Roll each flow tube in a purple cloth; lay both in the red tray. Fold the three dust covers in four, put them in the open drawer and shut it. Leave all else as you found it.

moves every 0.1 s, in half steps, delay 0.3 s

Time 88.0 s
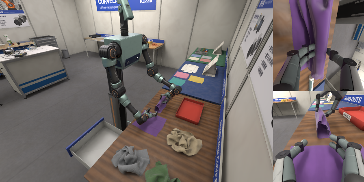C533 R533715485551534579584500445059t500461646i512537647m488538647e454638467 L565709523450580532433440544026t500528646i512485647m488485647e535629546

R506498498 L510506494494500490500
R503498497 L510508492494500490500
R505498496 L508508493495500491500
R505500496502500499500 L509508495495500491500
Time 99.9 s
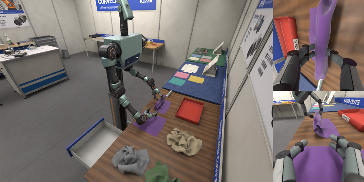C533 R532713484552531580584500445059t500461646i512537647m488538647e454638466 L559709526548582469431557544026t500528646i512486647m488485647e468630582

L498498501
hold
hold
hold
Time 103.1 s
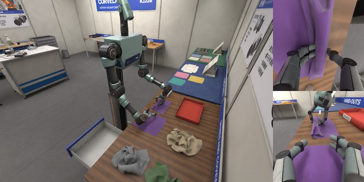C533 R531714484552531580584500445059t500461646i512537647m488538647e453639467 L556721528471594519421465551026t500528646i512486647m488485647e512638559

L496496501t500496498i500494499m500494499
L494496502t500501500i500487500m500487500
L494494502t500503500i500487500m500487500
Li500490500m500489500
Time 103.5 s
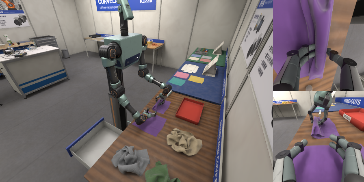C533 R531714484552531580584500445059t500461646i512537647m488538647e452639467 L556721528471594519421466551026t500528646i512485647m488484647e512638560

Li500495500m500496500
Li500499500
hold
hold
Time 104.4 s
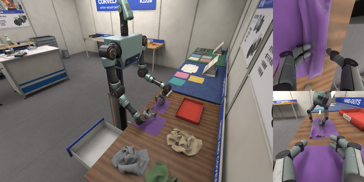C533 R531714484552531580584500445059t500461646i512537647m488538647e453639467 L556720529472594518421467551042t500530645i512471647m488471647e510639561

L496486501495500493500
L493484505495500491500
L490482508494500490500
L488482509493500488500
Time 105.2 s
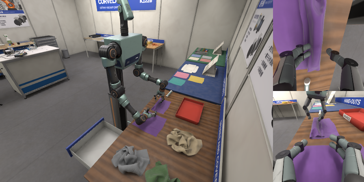C533 R531714484552531580584500445059t500461646i512537647m488538647e453639467 L554713530486599509417483553042t500530645i512471647m488471647e497639567

L479500512
L487498510
hold
hold
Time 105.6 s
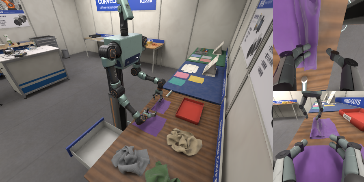C533 R531714484552531580584500445059t500461646i512537647m488538647e453639467 L550712532488599508417486554042t500530645i512471647m488471647e491638569

hold
L496504501
L493508505
L491510505
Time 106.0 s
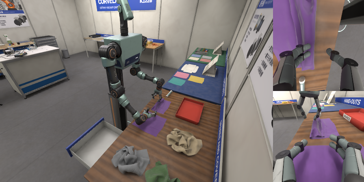C533 R531714484552531580584500445059t500461646i512537647m488538647e453639467 L549712533488599508417486554042t500530645i512471647m488471647e489638570

L491510505
L495508504
L498506501
L500504500
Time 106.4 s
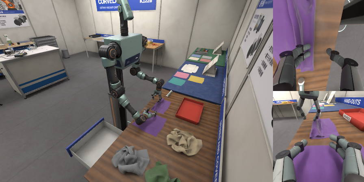C533 R531714484552531580584500445059t500461646i512537647m488538647e453639467 L548714534488599508417486554042t500530645i512471647m488471647e489638570

L498504501
Li500499500
hold
hold
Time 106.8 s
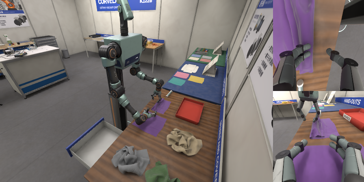C533 R531714484552531580584500445059t500461646i512537647m488538647e453639466 L547715534488599508417486554041t500530645i512472647m488471646e489638571

L500500500i500498500
L504500499
L506500498
L507500495
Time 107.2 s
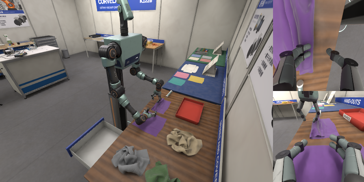C533 R531714484552531580584500445059t500461646i512537647m488538647e453639466 L547716534488599508417486554041t500530645i512472646m488471647e489638571

L507500495
L505500496
L507500495
L507500495
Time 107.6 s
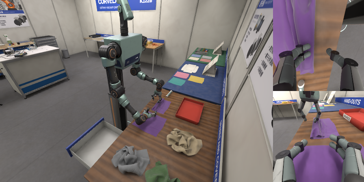C533 R531714484552531580584500445059t500461646i512537647m488538647e453639466 L549716533488599508417486554042t500530645i512471646m488472646e491638570

L507500497m500499500
L507502497
L507502495
L507502495m500499500
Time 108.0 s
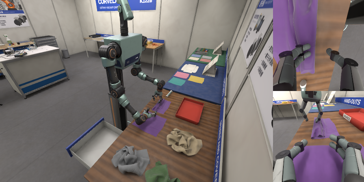C533 R531714484552531580584500445059t500461646i512537647m488538647e453639467 L550716532488599508417486554042t500530645i512471646m488472646e492638569

L509502495
L507502495i500500501
L507502497
L507502497m500498500
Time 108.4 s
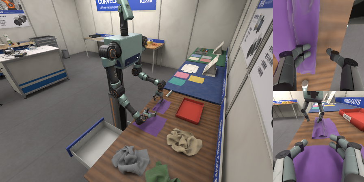C533 R531714484552531580584500445059t500461646i512537647m488538647e453639467 L552717531488599508417486554042t500530645i512471646m488471646e494639568

L507502495m500499501
hold
L500500500i500500499
hold
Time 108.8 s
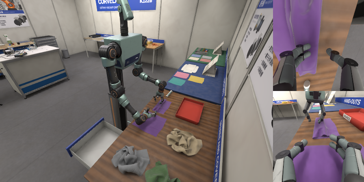C533 R531714484552531580584500445059t500461646i512537647m488538647e453639467 L554717530488599508417486554042t500530645i512471647m488471646e496639567

hold
hold
L498490501t500502500i500498500m500498499
L499482503m500497499
L497480503m500498499
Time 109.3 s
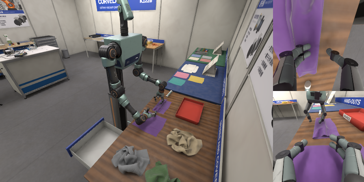C533 R531714484552531580584500445059t500461646i512537647m488538647e453639467 L555718529488599508417486554042t500530645i512471646m488471647e497639567

L496480501
L496480501
L498480501499500498500m500501500
L505490496496500495500
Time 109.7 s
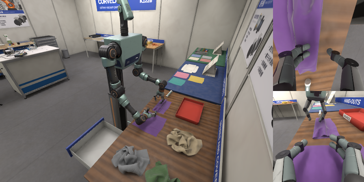C533 R531714484552531580584500445059t500461646i512537647m488538647e453639467 L555715530488599508417486554045t500532645i512470646m488469646e496639567

L513498490495500491500
L517500489494500490500
L519500488491500488500
L517502489491500488500
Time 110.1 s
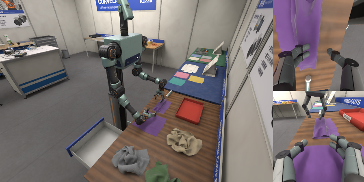C533 R531714484552531580584500445059t500461646i512537647m488538647e453639467 L555712529491599506416489554045t500532645i512470646m488469646e495639567

L517502489493500488500
L517502489493500488500
L517502489493500488500
L510500494495500493500
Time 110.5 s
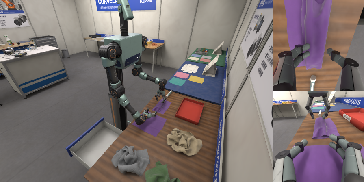C533 R531714484552531580584500445059t500461646i512537647m488538647e453639467 L559712526498600501416498554045t500532645i512470646m488469646e494639568

hold
hold
L498498501
L498500501
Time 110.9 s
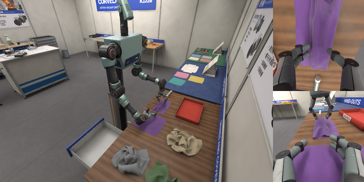C533 R531714484552531580584500445059t500461646i512537647m488538647e453639467 L563713524506600497416507554045t500532645i512470646m488469646e494639568

L502508499
L506516498500502500500
L506518500
L506518500499502498500
L504514500499502498500
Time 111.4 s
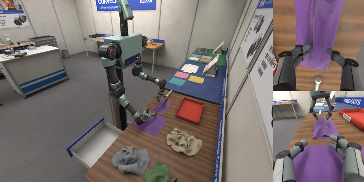C533 R531714484552531580584500445059t500461646i512537647m488538647e453639467 L564714524506600496416507554045t500532645i512470646m488469646e495639568

L500512500
L498512501
L498512501
L501512502
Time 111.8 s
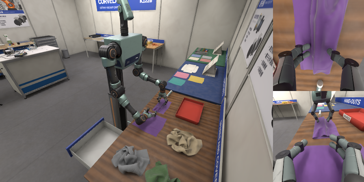C533 R531714484552531580584500445059t500461646i512537647m488538647e453639467 L565718523506600496417507555045t500532645i512470646m488469646e497639568

L498512501
L498506501
hold
hold
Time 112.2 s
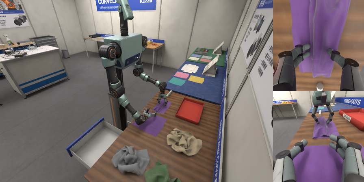C533 R531714484552531580584500445059t500461646i512537647m488538647e453639467 L565721523506600496417507555045t500532645i512470646m488469646e498639567

Lt500499500
Lt500495500i500504500m500504500
L500498500
L502498499t500495500i500504500m500504500
L502500499t500495500i500504500m500504500
L502500499t500495500i500504500m500504500
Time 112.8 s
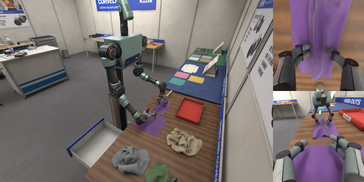C533 R531714484552531580584500445059t500461646i512537647m488538647e453639467 L565722523506600496417507555043t500530645i512470646m488470646e498639567

L500498500t500495500i500504500m500504500
Lt500495500i500504500m500504500
Lt500495500i500504500m500504500
Lt500494500i500505500
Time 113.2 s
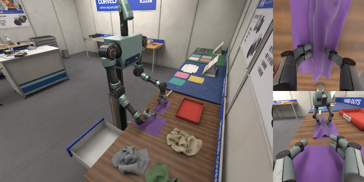C533 R531714484552531580584500445059t500461646i512537647m488538647e453639467 L565722523506600496417507555032t500524645i512475646m488475646e499639567

Lt500499499m500505500
Lt500499499i500506500
Lm500506500
Li500507499m500506499
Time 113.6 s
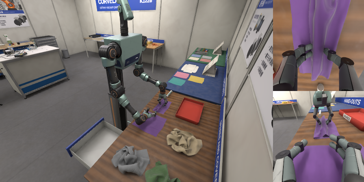C533 R531714484552531580584500445059t500461646i512537647m488538647e453639467 L566722523506600496417507555028t500522646i512477647m488476647e499639567

Lt500498499i500508499m500507499
Lm500507499
Lt500498499i500508499m500507499
Lt500498499i500503499m500507499
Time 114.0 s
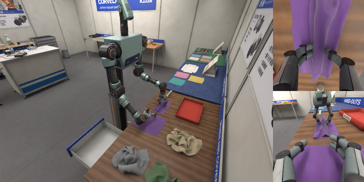C533 R531714484552531580584500445059t500461646i512537647m488538647e453639467 L566722523506600496417507555029t500525646i512479648m488479647e499639567

L498496501m500507499
L498490501t500498499m500507499
L498486501m500508499
L496484501500498500500m500508499
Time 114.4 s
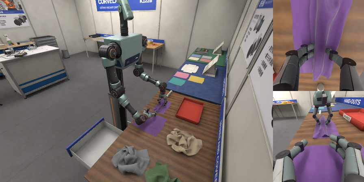C533 R531714484552531580584500445059t500461646i512537647m488538647e453639467 L566722523506600496417507555029t500527646i512482648m488481648e499639567

L496484501t500499500m500508499
L496486501m500507499
L498486501m500507499
L498484501500498500500m500506500
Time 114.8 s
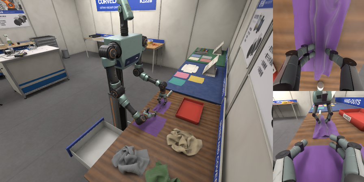C533 R531714484552531580584500445059t500461646i512537647m488538647e453639467 L565719523506600496417507555025t500527646i512483647m488487648e498639567

L494484502m500505500
L491486505499500496500m500505500
L488486507t500495499i500504499m500502499
L488486507497500497500t500490497i500508497m500505497
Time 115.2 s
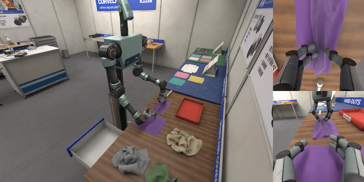C533 R531714484552531580584500445059t500461646i512537647m488538647e453639467 L565716523506600496416507554020t500526646i512483647m488495647e497639567

L490486506496500495500t500495500i500505500m500502500
L488486507t500497501i500503501
L488486507499500496500t500498501i500502501
L490486506496500495500t500496500i500504500m500496500
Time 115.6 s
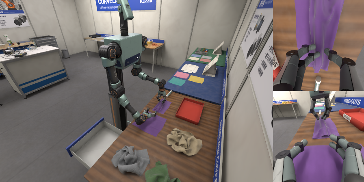C533 R531714484552531580584500445059t500461646i512537647m488538647e453639467 L563713524508600495416510554012t500522645i512487646m488499646e493638569

L491490505t500495500i500505500
Lt500496500i500505500
Lt500496500i500504500
Lt500495500
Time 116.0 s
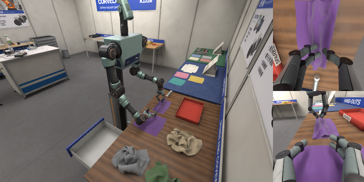C533 R531714484552531580584500445059t500461646i512537647m488538647e453639467 L561710525511599493417514554006t500518645i512491647m488500647e488638571

Lt500497500i500499500m500497500
L500500500501500502500t500507500i500486500m500486500
L502502499503500503500t500517500i500480500m500480500
L504504499503500503500t500519500i500479500m500479500
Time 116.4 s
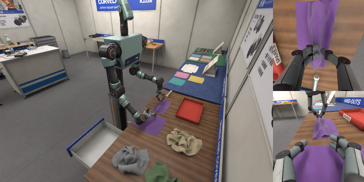C533 R531714484552531580584500445059t500461646i512537647m488538647e453639466 L561710525512599492417514554000t500512645i512495647m488496646e487637571

L505504496504500505500t500513500i500485500m500484500
L506504498504502505500i500491500
L506504498502502506500
L506504498502500506500
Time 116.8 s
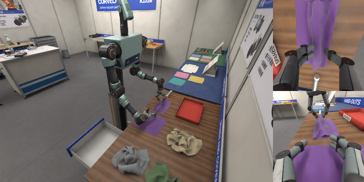C533 R531714484552531580584500445059t500461646i512537647m488538647e453639467 L561711525510599494417512554029t500525645i512479647m488479646e489638570

L505502496504500505500
L504504499504502505500
L503504497502502506500
L504504499502500506500
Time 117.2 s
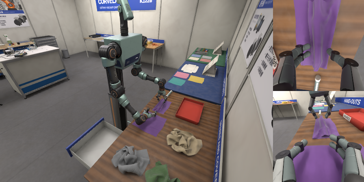C533 R531714484552531580584500445059t500461646i512537647m488538647e453639467 L563712524505600496417507555044t500531645i512470647m488470646e493639568

L506502498503500503500
L504502499503500503500
hold
hold
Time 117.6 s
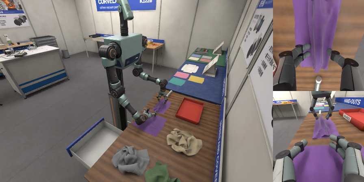C533 R531714484552531580584500445059t500461646i512537647m488538647e453639467 L564713524501600499417502555044t500531645i512470647m488470646e497639567

Lt500499500i500501500
L497504503500498500500t500498500i500502500m500501500
L497510503500496500500t500493499i500505499m500505500
L496512501499494498500t500498500i500502500m500502500
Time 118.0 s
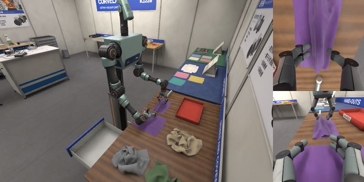C533 R531714484552531580584500445059t500461646i512537647m488538647e453639467 L564714523500600500417500555044t500531645i512470647m488470646e499639565

L496510501499494498500
L494510502500494500500i500499500
L497510503500494500500
L499510503t500501500
